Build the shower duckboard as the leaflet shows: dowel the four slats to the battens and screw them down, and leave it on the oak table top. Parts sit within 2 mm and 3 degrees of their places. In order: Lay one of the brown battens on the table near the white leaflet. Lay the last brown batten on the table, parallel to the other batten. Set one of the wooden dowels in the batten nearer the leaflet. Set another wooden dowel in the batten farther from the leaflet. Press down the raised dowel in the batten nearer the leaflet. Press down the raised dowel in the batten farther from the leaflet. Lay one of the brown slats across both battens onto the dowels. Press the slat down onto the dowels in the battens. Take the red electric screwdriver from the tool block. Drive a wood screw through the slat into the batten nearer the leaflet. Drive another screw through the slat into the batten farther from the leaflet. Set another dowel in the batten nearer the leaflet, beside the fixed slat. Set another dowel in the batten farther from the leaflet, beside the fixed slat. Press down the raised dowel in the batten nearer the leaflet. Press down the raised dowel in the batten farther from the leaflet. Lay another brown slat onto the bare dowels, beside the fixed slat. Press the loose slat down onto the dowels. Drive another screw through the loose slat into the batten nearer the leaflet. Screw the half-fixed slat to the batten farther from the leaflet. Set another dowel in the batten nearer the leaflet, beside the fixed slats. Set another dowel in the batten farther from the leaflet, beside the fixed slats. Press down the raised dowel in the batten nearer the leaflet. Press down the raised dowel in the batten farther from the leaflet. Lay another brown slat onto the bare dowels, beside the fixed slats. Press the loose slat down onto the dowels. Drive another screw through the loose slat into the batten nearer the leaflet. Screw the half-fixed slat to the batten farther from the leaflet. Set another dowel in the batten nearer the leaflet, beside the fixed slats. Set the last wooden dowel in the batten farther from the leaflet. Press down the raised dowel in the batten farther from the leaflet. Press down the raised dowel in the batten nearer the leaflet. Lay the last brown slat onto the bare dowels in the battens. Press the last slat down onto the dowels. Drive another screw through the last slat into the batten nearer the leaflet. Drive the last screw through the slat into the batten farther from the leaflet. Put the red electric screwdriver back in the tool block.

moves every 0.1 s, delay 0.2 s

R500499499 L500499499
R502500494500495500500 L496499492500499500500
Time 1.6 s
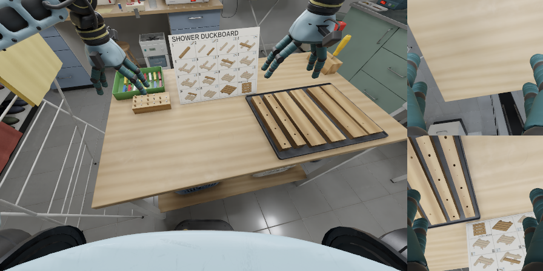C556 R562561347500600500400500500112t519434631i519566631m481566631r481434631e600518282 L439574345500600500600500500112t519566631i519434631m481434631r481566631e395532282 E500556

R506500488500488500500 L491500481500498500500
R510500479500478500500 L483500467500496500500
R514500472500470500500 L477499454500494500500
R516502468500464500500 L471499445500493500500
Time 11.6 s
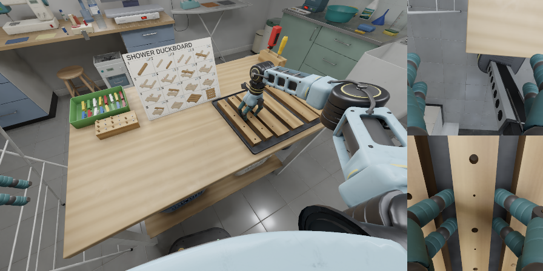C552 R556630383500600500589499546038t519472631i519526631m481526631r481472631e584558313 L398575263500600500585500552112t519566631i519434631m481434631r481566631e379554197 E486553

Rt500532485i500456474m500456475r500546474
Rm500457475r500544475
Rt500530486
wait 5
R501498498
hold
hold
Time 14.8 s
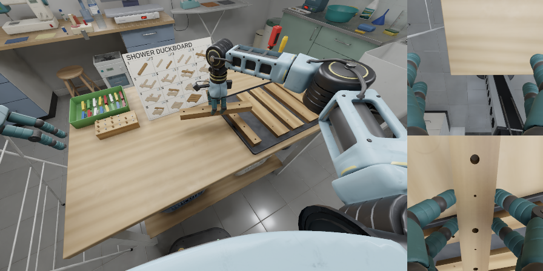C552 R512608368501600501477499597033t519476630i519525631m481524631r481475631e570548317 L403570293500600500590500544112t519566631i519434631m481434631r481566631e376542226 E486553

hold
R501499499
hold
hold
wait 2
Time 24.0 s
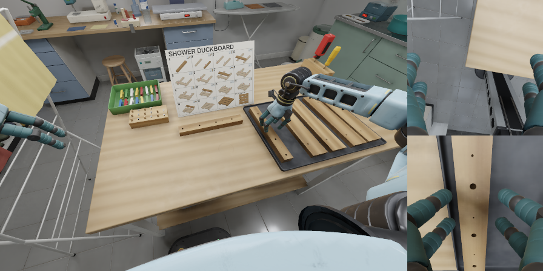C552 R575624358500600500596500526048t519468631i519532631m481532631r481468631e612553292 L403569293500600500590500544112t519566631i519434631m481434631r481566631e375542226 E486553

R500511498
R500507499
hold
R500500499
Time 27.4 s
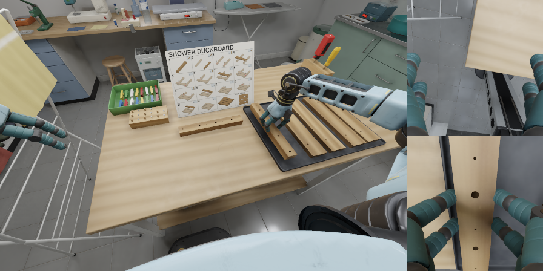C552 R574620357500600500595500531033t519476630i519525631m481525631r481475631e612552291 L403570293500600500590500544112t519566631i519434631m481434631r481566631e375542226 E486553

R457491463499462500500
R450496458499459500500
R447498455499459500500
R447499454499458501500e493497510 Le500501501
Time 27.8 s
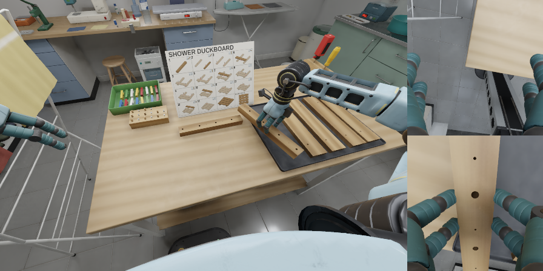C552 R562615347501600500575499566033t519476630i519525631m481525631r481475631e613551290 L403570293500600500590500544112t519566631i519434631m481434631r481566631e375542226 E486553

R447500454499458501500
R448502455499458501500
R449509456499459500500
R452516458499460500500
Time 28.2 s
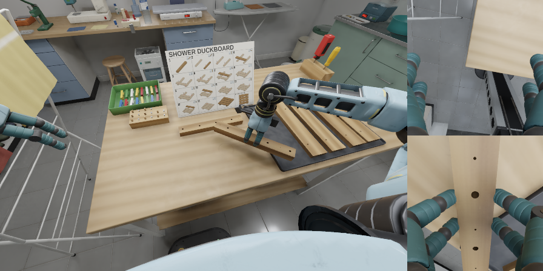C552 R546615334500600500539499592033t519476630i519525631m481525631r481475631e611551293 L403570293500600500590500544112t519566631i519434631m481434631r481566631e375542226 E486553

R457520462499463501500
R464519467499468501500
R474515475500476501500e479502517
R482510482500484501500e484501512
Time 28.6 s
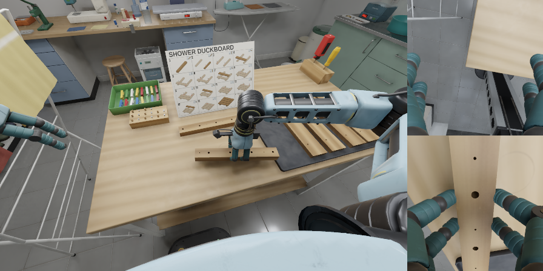C552 R528621319501600500488500599033t519476630i519525631m481525631r481475631e602553303 L403570293500600500590500544112t519566631i519434631m481434631r481566631e375542226 E486553

R491505490500491501500
R496502495
hold
hold
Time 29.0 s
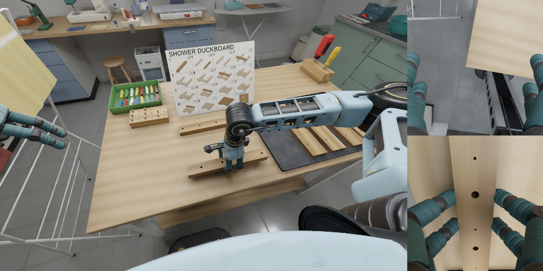C552 R523624314500600500474500597033t519476630i519525631m481525631r481475631e598553306 L403570293500600500590500544112t519566631i519434631m481434631r481566631e375542226 E486553

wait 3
R501499499
hold
Rm500456473
hold
R501499499
hold
hold
R501506499
R502512499
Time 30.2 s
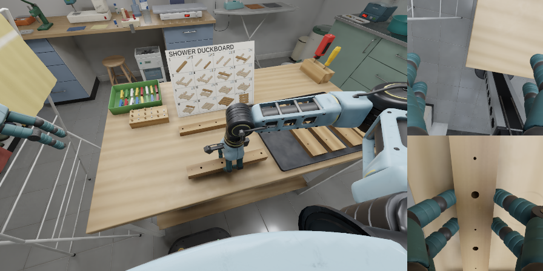C552 R523624314500600500474500596033t519476630i519525631m481525631r481475631e598553306 L403570293500600500590500544112t519566631i519434631m481434631r481566631e375542226 E486553

R502514499
R501511499
R501509499
R501507499
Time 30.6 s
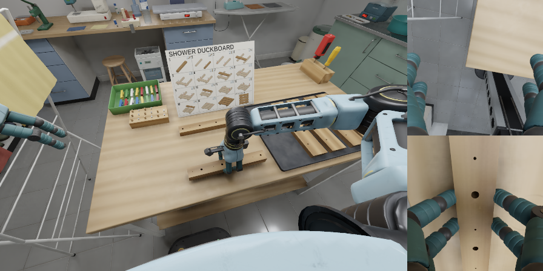C552 R524629314500600500474500596033t519476630i519525631m481525631r481475631e597555306 L403570293500600500590500544112t519566631i519434631m481434631r481566631e375542226 E486553

R500504499
hold
R500500499
hold
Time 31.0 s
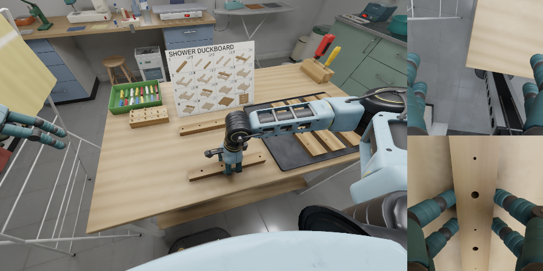C552 R524631314500600500474500596033t519476630i519525631m481524631r481475631e597556306 L403570293500600500590500544112t519566631i519434631m481434631r481566631e375542227 E486553

hold
R501500500
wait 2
R500501500t500522492i500464482m500464482r500534484
Rt500508498i500487496m500487496r500513496
Rt500499500i500501500m500501500r500499500
Rt500497500i500503500m500503500r500497500
Rt500496500i500505500m500505500r500496500
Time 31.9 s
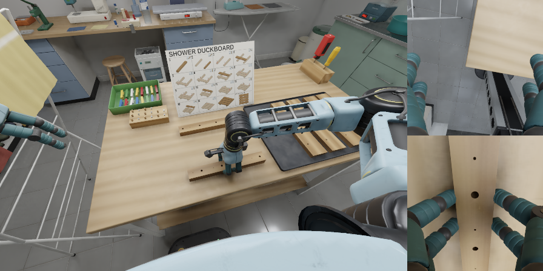C552 R524631315500600500474500596035t519474630i519525631m481525631r481474631e597556306 L403570293500600500590500544112t519566631i519434631m481434631r481566631e375542227 E486553

Rt500494500i500508500m500508500r500494500
Rt500494500i500506500m500506500r500494500
Rt500497500r500497500
Ri500501500m500501500
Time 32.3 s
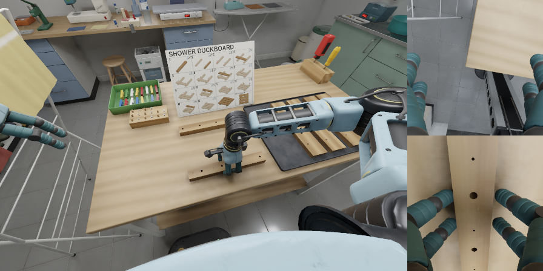C552 R524631315500600500474500596047t519468630i519531631m481531631r481469631e597556306 L403570293500600500590500544112t519566631i519434631m481434631r481566631e375542227 E486553

R501499499t500500501
hold
hold
R501488499 L506509495
R501475499500501500500 L511520491
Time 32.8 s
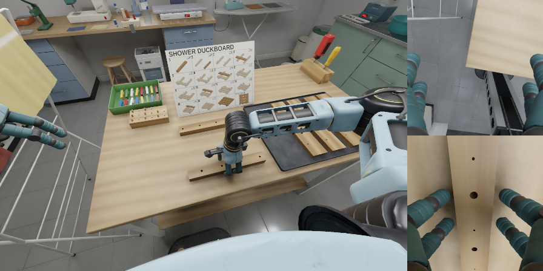C552 R524631314500600500474500596051t519466631i519533631m481533631r481467631e597556306 L403570293500600500590500544112t519566631i519434631m481434631r481566631e375542227 E486553

R501463499501505501500 L518533486
R502458503502511503500 L522541482
R507465521504520505500 L525546480
R513476541505527507500t500506500i500494500m500494500r500506500 L525546480
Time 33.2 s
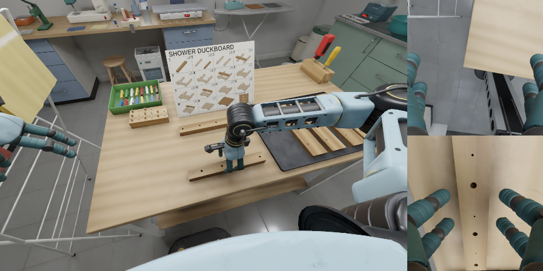C552 R524620315499600501479498598051t519466631i519533631m481533631r481467631e600552304 L408580289499600500590500544112t519566631i519434631m481434631r481566631e375545223 E486553

R518488558506531508500t500512500i500488500m500488500r500512500 L523541483
R520495566506532509500t500512500i500488500m500488500r500512500e510498491 L520535486
R521499569507531509500t500513500i500488500m500488500r500512500 L515526489
R520499567507530508500t500506500i500495500m500495500r500506500 L510518492
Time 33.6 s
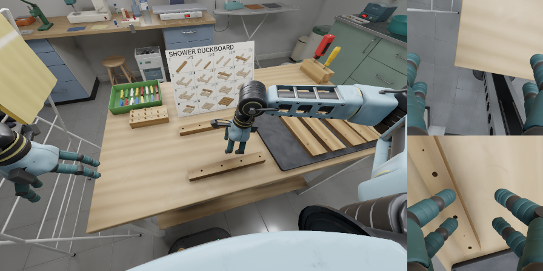C552 R528614330492599508509493599035t519475631i519526631m481526631r481474631e604551301 L415594284499600500590500544112t519566631i519434631m481434631r481566631e374548220 E486553

R518500559506527507500t500505500i500495500m500495500r500504500 L505509495
R516500550506523506500t500503499i500496499m500496499r500503499
R512500537505518505500t500511496i500485494m500486495r500514495
R508499526504512503500t500504499i500495499m500495499r500505499
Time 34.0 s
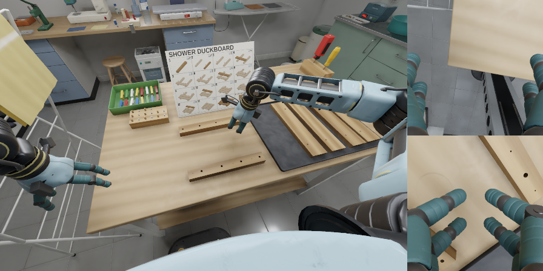C552 R534614352487598518543490589018t519484631i519518631m481517631r481482631e605551300 L418600281500600500590500544112t519566631i519434631m481434631r481566631e374549219 E486553

R504499514t500507497i500488496m500489496r500511496
R502500505501503500500t500494502i500506503m500505503r500495503
R501500501501501500500t500494502
Rm500507503
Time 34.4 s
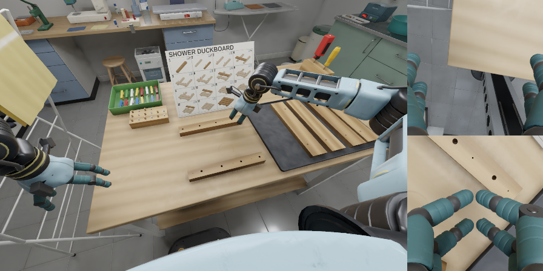C552 R536614362486596523556488582000t519491629i519507628m481508628r481492628e603552301 L418600281500600500590500544112t519566631i519434631m481434631r481566631e374550218 E486553

L501500499
hold
B495506504
B485516510
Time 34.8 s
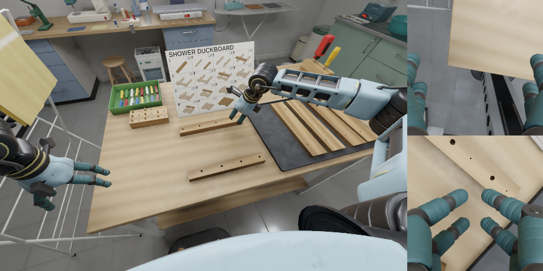C552 R537614362486596523556488582014t519485631i519515631m481514631r481485631e603552301 L418600281500600500590500544112t519566631i519434631m481434631r481566631e374550219 E486553

B475527515
B468536520
B463541524
B461542525
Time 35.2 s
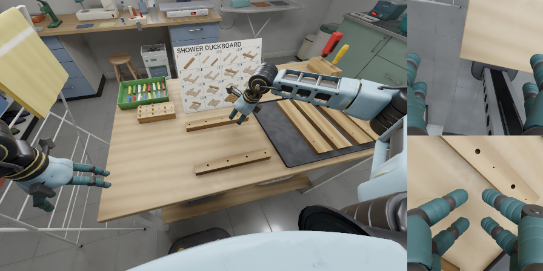C553 R536614361486596523556488582014t519485631i519515631m481514631r481485631e603552300 L418600280500600500590500544112t519566631i519434631m481434631r481566631e373549216 E486553

B463540524
B468535520
B476526516
B486515510
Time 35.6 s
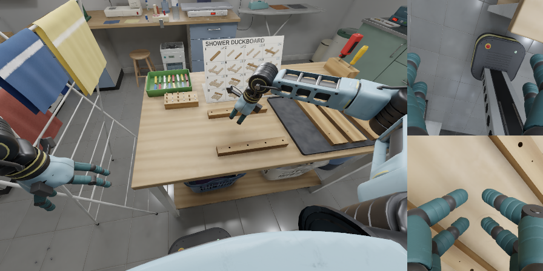C552 R537614362487596524556488582014t519485631i519515631m481514631r481485631e604552302 L419600282500600500590500544112t519566631i519434631m481434631r481566631e375550220 E486553

L503499502 B496508505
B506512507
B514524516
B520537525
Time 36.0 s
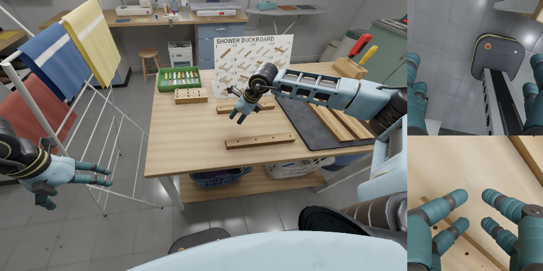C552 R536614362486596524556488582014t519485631i519515631m481514631r481485631e602552302 L418600282499600500590500544112t519566631i519434631m481434631r481566631e373550220 E486553

B524546530
B524547531
B521542528
B516531521
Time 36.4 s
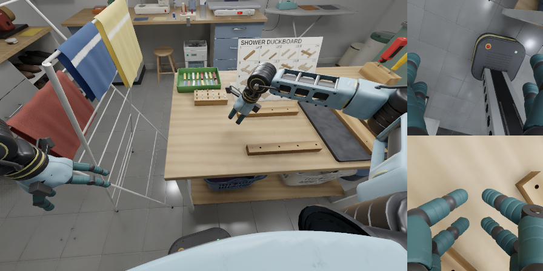C552 R536614362487596523556488582014t519485631i519515631m481514631r481485631e604552301 L418601281500600500590500544112t519566631i519434631m481434631r481566631e376550218 E486553

B509516511
R507500498
hold
hold
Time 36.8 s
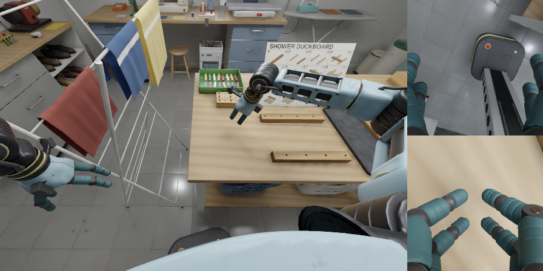C552 R538614361487596523556488582014t519485631i519515631m481514631r481485631e606552300 L420600281500600500590500544112t519566631i519434631m481434631r481566631e376549219 E486553

hold
hold
hold
hold
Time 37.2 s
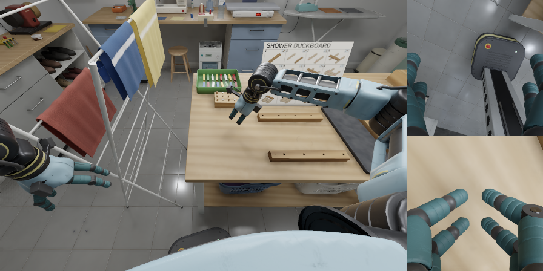C552 R536614362486596523556488582014t519485631i519515631m481514631r481485631e603552301 L418600281500600500590500544112t519566631i519434631m481434631r481566631e374550219 E486553

hold
R505500513502508502500
R508500530503516505500
R513500550505526507500
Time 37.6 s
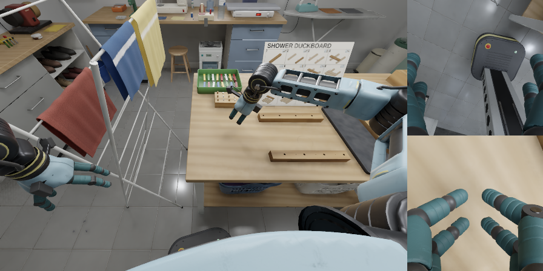C552 R536614362486596524557488582014t519485631i519515631m481514631r481485631e603552301 L418600281500600500590500544112t519566631i519434631m481434631r481566631e374550219 E486553

R517499562507532509500
R520499570508537510500
R521499571508538511500
R519499566508535510500
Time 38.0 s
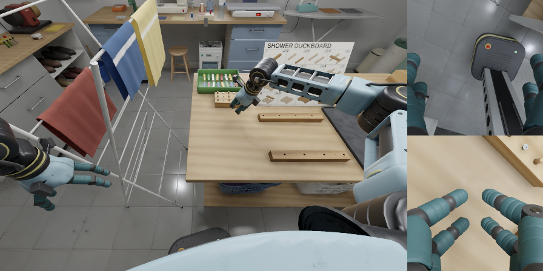C552 R542615383487593534583491555014t519485631i519515631m481514631r481485631e598554306 L418600281500600500590500544112t519566631i519434631m481434631r481566631e374550218 E486553

R516499556508531508500
R512499542507524506500
R508498529505517504500
R505498516504509502500
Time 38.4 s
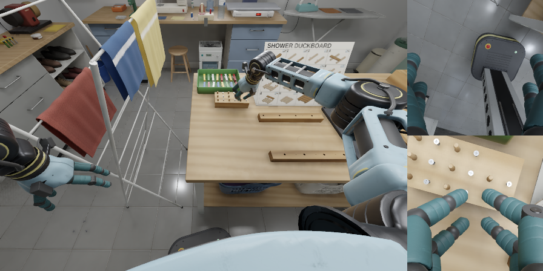C552 R548615404493589545598499519014t519485631i519515631m481515631r481485631e587556312 L418600281500600500590500544112t519566631i519434631m481434631r481566631e374549218 E486553

hold
hold
hold
R500499499500500500500
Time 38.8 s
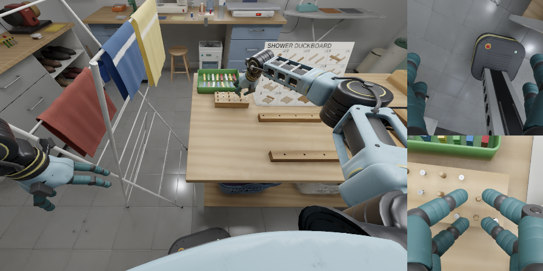C552 R549614409495588548599500511014t519485631i519515631m481515631r481485631e584557313 L418600281500600500590500544112t519566631i519434631m481434631r481566631e374549218 E486553

hold
hold
R501508499
R501516500
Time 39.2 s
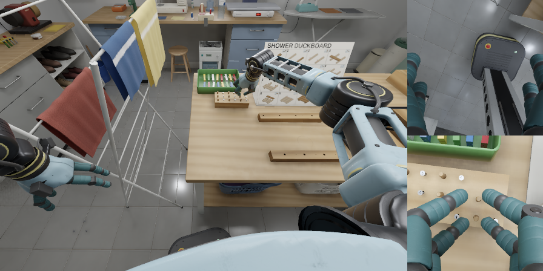C552 R549614409495588548599500511014t519485631i519515631m481515631r481485631e584557313 L418600281500600500590500544112t519566631i519434631m481434631r481566631e374549218 E486553

R501519500
R501515500
R501512499
R501509499
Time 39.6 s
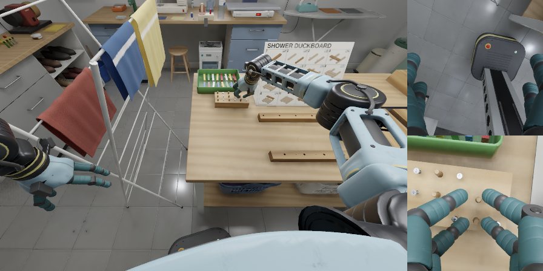C552 R549620409495588547599500511014t519485631i519515631m481515631r481485631e583559313 L418600281500600500590500544112t519566631i519434631m481434631r481566631e374549218 E486553

hold
R500502498
hold
hold
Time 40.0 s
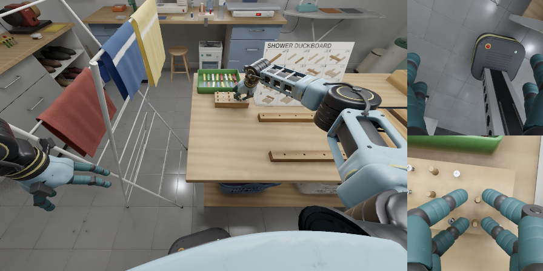C552 R549623409495588548599500511014t519485631i519515631m481515631r481485631e582560314 L418600281500600500590500544112t519566631i519434631m481434631r481566631e374549218 E486553

hold
Rt500505500i500495500m500495500r500505500
hold
Rt500505500i500494500m500494500r500506500
Rt500505500i500494500m500494500r500506500
Rt500505500i500494500m500499500r500501500
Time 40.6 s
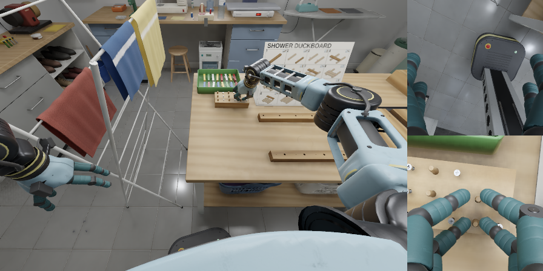C552 R549623409495588548599500511006t519489631i519511631m481511631r481489631e582560313 L418600281500600500590500544112t519566631i519434631m481434631r481566631e374549218 E486553

Rt500503500i500497500m500497499r500503499
Rt500502498i500495497m500492496r500508496
Rt500505496i500490494m500486494r500514494
Rt500505497i500491495m500487495r500512495
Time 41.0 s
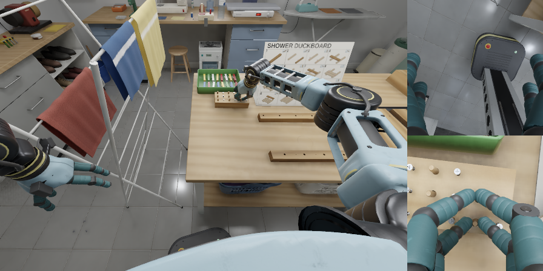C552 R549623409495588548599500511000t519493631i519507632m481511632r481489632e582560314 L418600281500600500590500544112t519566631i519434631m481434631r481566631e374550218 E486553

Rt500501500i500498499m500493498r500507498
Rt500501500i500498499
Ri500498499m500493497r500507497
Rm500493497r500507497
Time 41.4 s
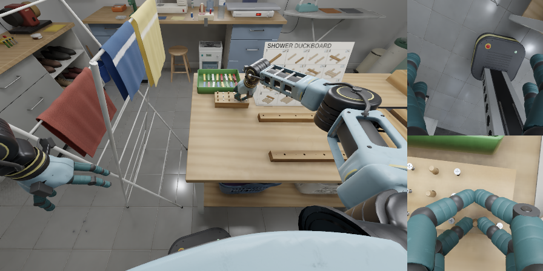C552 R549623409495588548599500511000t519493630i519506630m481510632r481490632e582560314 L418600281500600500590500544112t519566631i519434631m481434631r481566631e374550218 E486553

hold
hold
hold
hold
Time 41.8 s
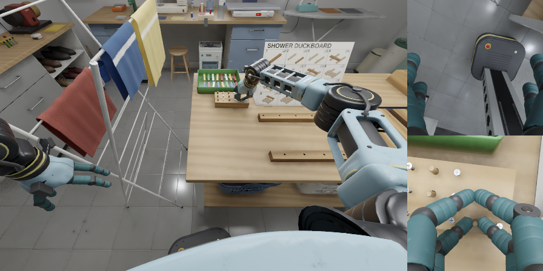C552 R549623409495588548599500511000t519493631i519506630m481510632r481490632e582560314 L418600281500600500590500544112t519566631i519434631m481434631r481566631e374549218 E486553

hold
hold
hold
hold
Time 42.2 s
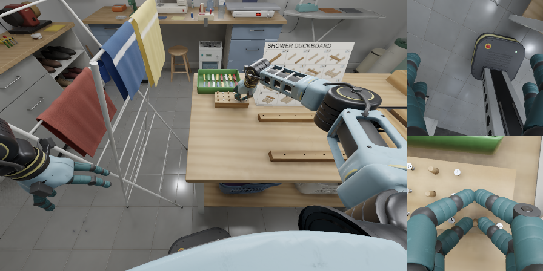C552 R549623409495588548599500511000t519493631i519506630m481510632r481490632e582560314 L418600281500600500590500544112t519566631i519434631m481434631r481566631e374549218 E486553

hold
hold
hold
hold
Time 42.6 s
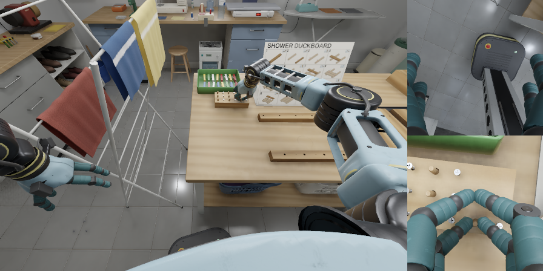C552 R549623409495588548599500511000t519493631i519506630m481510632r481490632e582560314 L418600281500600500590500544112t519566631i519434631m481434631r481566631e374549218 E486553

hold
hold
hold
hold
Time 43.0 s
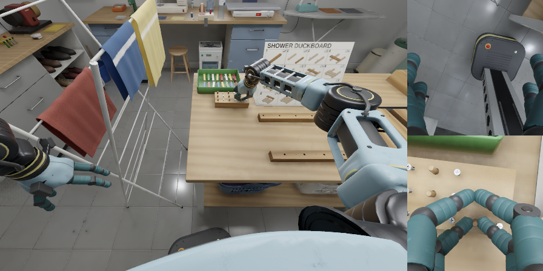C552 R549623409495588548599500511000t519493631i519506630m481510632r481490632e582560314 L418600281500600500590500544112t519566631i519434631m481434631r481566631e374549218 E486553

hold
R500494499
R500488499
R501483499
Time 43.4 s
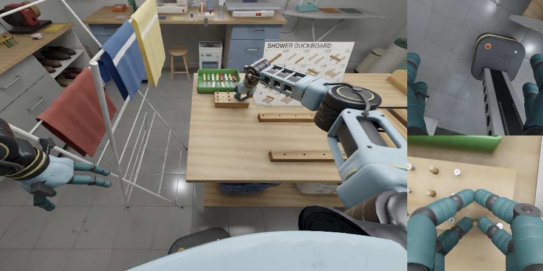C552 R549623409495588548599500511000t519493631i519506630m481510632r481490632e582560314 L418600281500600500590500544112t519566631i519434631m481434631r481566631e374549218 E486553

R501479498
R504473495500501500500
R509469489
R522474476500503500500e532485485
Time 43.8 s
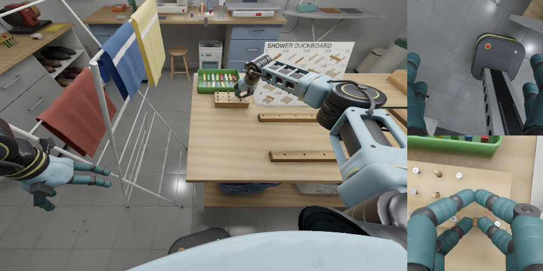C552 R549617409495588548599500511000t519493631i519506630m481510632r481490632e584557313 L418600281500600500590500544112t519566631i519434631m481434631r481566631e374549218 E486553

R535485461500505500500e547488473
R545497451500507500500
R547504448499507501500
R542512454499507501500
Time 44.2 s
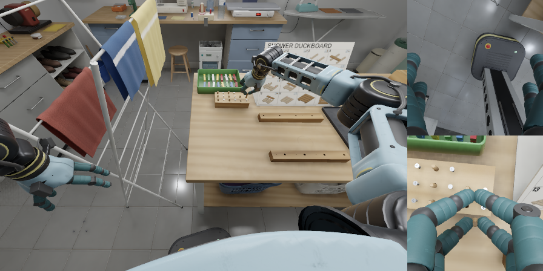C552 R555609402497587548600500508000t519493631i519506630m481510632r481490632e594553308 L418600281500600500590500544112t519566631i519434631m481434631r481566631e375549218 E486553

R534518462499506500500
R524519472499504500500
R516515481499503500500
R509508489
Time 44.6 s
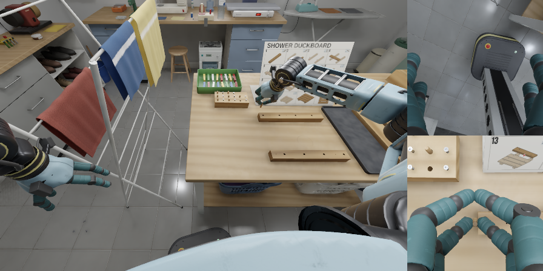C552 R571613385500587549600500499000t519493631i519506630m481510632r481490632e611554293 L418600281500600500590500544112t519566631i519434631m481434631r481566631e374549219 E486553

hold
hold
hold
hold
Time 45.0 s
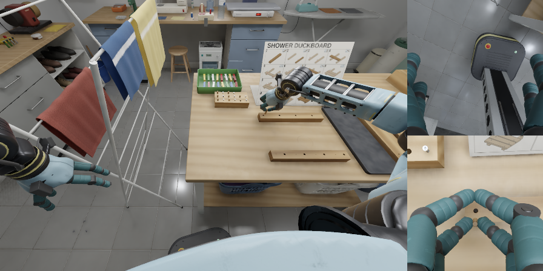C552 R574616382501588548600500497000t519493631i519506630m481510632r481490632e613554290 L418600281500600500590500544112t519566631i519434631m481434631r481566631e374549219 E486553

R500498501
R500497502499500500500
R500498502
hold
hold
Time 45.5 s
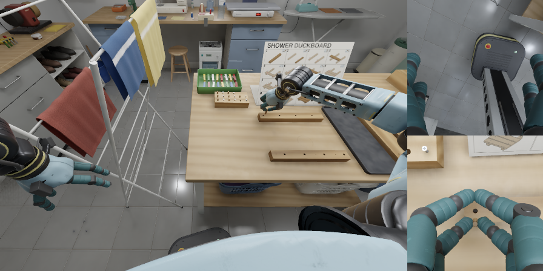C552 R574616382501588548600500497000t519493631i519506630m481510632r481490632e612554291 L418600281500600500590500544112t519566631i519434631m481434631r481566631e374549219 E486553

R500499499
hold
hold
hold
R499499499
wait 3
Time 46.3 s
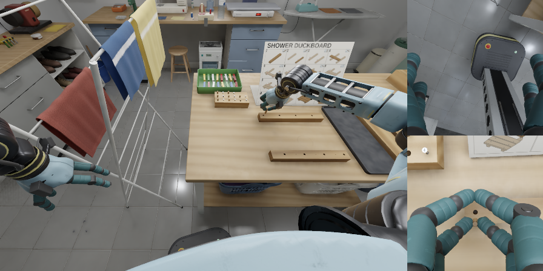C552 R574615383501588547600500497000t519493631i519506630m481510632r481490632e612554291 L418600281500600500590500544112t519566631i519434631m481434631r481566631e374549219 E486553

R500500497
R500501496501499499500
R500501496
R500500497
hold
